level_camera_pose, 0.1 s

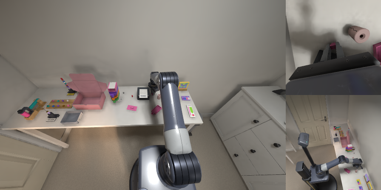R 102 726 658, 0 100 0, 57 0 -82, 19. Base. Head 0 49. Camera 752, 0 75 66, 100 0 0
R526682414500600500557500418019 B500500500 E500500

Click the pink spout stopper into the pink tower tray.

R526675413500600500557500418000 E501500
